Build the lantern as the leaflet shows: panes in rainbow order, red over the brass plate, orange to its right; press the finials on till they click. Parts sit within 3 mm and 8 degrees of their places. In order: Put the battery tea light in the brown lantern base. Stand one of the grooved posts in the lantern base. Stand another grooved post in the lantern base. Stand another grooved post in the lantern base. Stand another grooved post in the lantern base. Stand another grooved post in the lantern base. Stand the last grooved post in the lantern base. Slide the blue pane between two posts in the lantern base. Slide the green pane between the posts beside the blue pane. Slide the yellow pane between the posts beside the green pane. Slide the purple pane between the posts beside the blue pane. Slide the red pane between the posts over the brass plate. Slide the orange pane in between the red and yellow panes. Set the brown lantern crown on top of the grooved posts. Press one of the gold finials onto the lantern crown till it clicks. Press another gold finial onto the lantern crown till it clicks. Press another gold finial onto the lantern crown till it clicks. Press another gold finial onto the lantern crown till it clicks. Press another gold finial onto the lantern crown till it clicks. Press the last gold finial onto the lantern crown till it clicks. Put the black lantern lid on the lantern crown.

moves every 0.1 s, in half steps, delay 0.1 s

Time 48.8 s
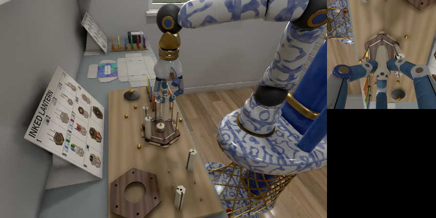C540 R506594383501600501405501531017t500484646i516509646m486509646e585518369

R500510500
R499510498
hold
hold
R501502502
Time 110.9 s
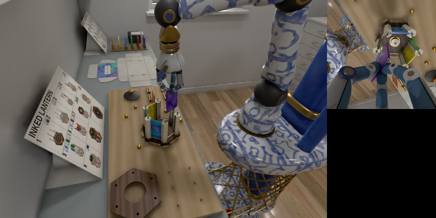C540 R510592389510599505433503574000t500490646i505504645m494504645e584513390

R499522498
hold
R501500502500500500500
hold
R500500500
hold
R501502497498498501500
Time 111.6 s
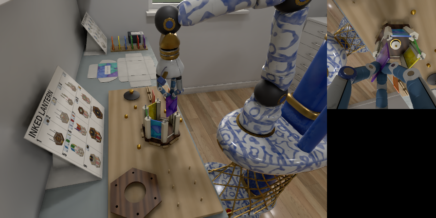C540 R510595389510599504433504574000t500490646i505504645m494504645e583513390

R501504497495496503500
R502506499494496501500
R500508500496496500500
R500510500498498501500
R502508499
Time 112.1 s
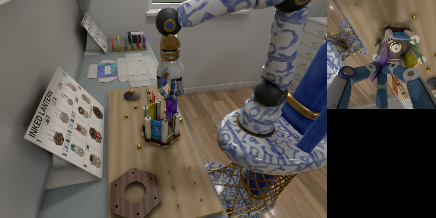C540 R511597388509600500431506572000t500490646i505504645m494504645e583513391

R502508499
R500508500
R498508501
R497506499
R497504499
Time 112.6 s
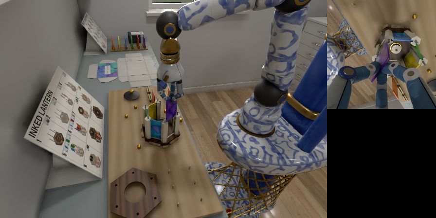C540 R511599388508600500431506572000t500490646i505504645m494504645e583513390

R500506500499500503500
R503508503497500503500
R504508505497500503500
R503506503497500503500
hold
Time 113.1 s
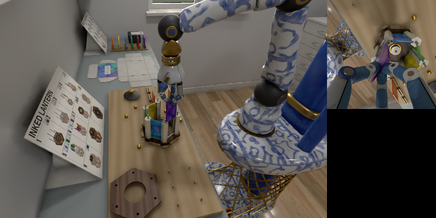C540 R511601388506600499431505572000t500490646i505504645m494504645e584513391

hold
hold
R503514503496500502500
R505530506495500504500
R504546505
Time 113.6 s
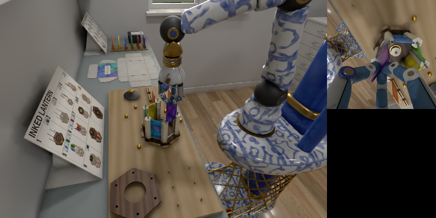C540 R512604389504600496431505572000t500490646i505504646m494504645e585513392

R501558502498500501500
R500564500
R500562500
R500548500e480506485
R500534500e487506486
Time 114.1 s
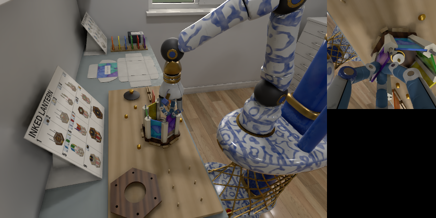C540 R512620389504600496431506572000t500490646i505504645m494504645e578515389

R502524499e491504491
R500518500
R500510500
hold
hold
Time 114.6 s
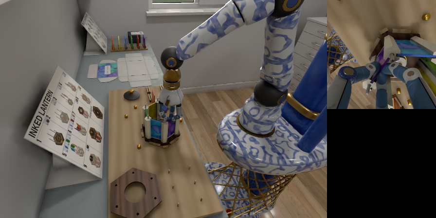C540 R512624389504600496431506572000t500490646i505504645m494504645e576516388

hold
R500502500t500512494i487491491m513492491
R500504500t500504498i495497497m505497497
Rt500499500i501500500m499500500
Rt500499500i501500500m499500500
Rt500498500i502501500m499501500
Rm498501500
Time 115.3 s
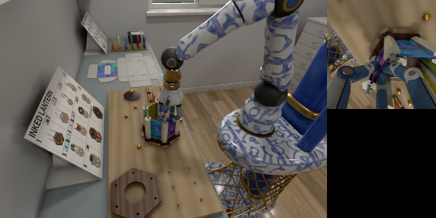C540 R512625389504600496431506572005t500487647i507506646m492505646e576516387

Rt500497500i503501500m498501500
hold
R500494500t500500499
R500476500
R499456503t500501500
R497440508501496502500m499500500
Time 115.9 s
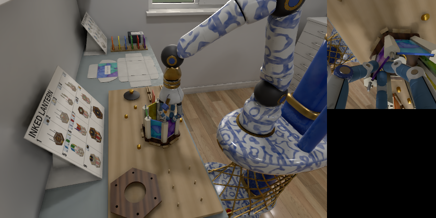C540 R512620389504600496430506572009t500486646i510507646m490506646e579515389

R493440519501490502500t500497500i504502500m496502500
R485458540500478500500t500493500i508504500m492504500
R475482565500466500500
R465498587501452502500i505502501m495502501
R460502604503442503500
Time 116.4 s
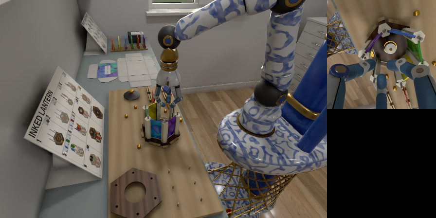C540 R507611402503600496414505551024t500479646i517510646m483510646e577515392

R456504615503438503500
R455504618503436501500i501500500
R456504615503438501500
R460506604503442503500
R468514583502454504500
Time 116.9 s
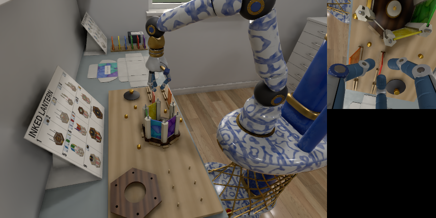C540 R495612433503600499400503497026t500479646i518510647m482510647e562522400

R477524559501466502500
R487534533503480501500
R493536514503492501500
R497522503
R501508502
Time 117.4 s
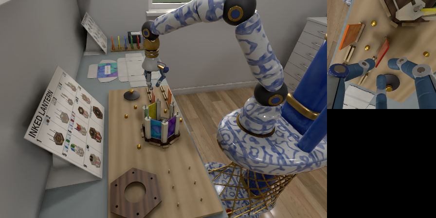C540 R492619442503600500402503480026t500479646i518510647m482510647e556526405

hold
hold
R498512496
R497524495500498500500
R499530494
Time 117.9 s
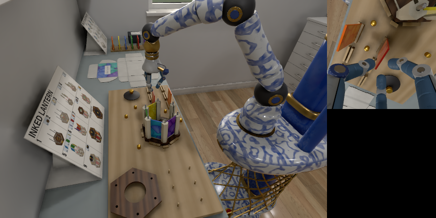C540 R492622441503600500402503479026t500479646i518510647m482510647e555527405

R500530496t500502500i498499500m503499500
R501530497t500504500i496498500m505498500
R500526500t500504500i496498500m505498500
R501514502t500504500i495497500m505497500
Rt500504500i495497500m505497500
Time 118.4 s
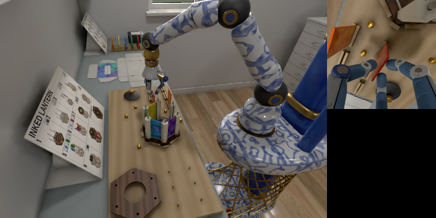C540 R492629441503600500402503479016t500484646i514508647m487508647e553528405

Rt500504500i495497500m505497500
Rt500504501i495497500m505497500
Rt500504501i495497500m505497500
Rt500500499i495497500m505497500
Rt500502499m503498499
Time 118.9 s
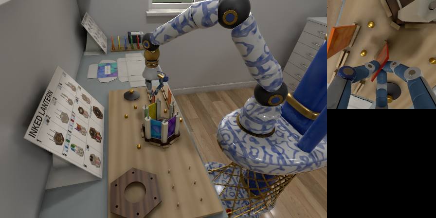C540 R492629441503600500402503479004t500487648i508505648m493505648e553528405

Rt500509496i492495494m509494494
Rt500515493i485491488m516490488
Rt500518490i480488484m520488484
R500496500i481489486
R500482500
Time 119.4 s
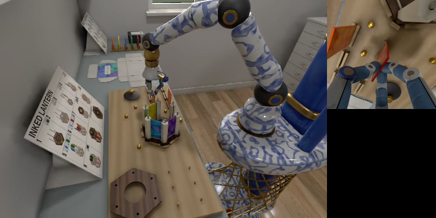C540 R492629441503600500402503479000t500489646i506504646m495504646e553528405

R500462500
R499442498
R503428497
R508422490
R513422481502500499500
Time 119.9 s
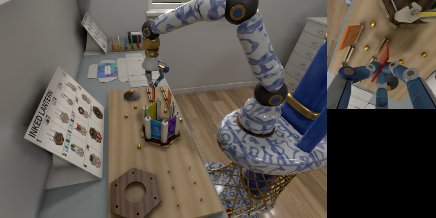C540 R493613440502600500402502479000t500490646i506504646m495504646e559524404

R522428466
R530432451504500498500
R541440432505500497500
R550452417505500497500
R556460408505500497500
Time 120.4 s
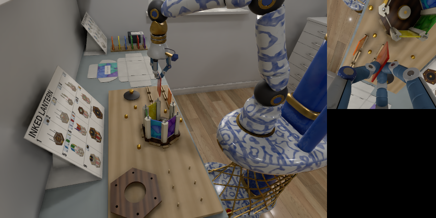C540 R502596425503600505402504479000t500490646i506504646m495504646e576515398

R558466407505500497500
R553470414505500497500
R544478424504500498500
R534496445502502499500
R524512462502502499500
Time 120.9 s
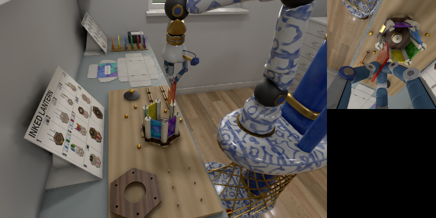C540 R514589404502599510402504480000t500490646i506504646m495504646e592511397

R512526479
R503532492
R499522498
hold
hold
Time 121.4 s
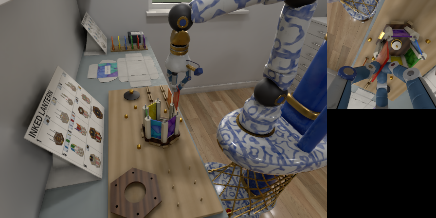C540 R516595401503599510402505480000t500490646i506504646m495504646e592511396

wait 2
R500504500
R501508502
R501510502501500497500
R500510500
R500510500500500500500
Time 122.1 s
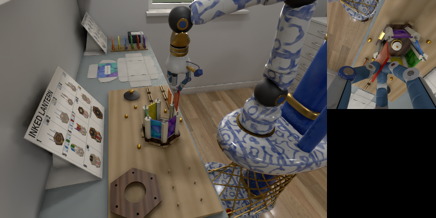C540 R516597401504599510402506480000t500490646i506504646m495504646e591511396

R500510500
R502508499
R501508497
R501506497
R498506501497500499500
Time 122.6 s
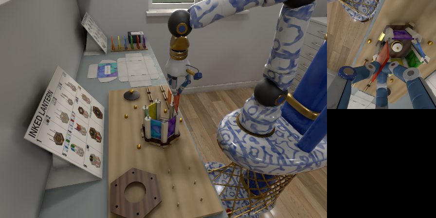C540 R516599401504599510402506480000t500490646i506504646m495504646e591511396

R498508505495500498500
R499508507496500500500
hold
R500502500498500501500
hold
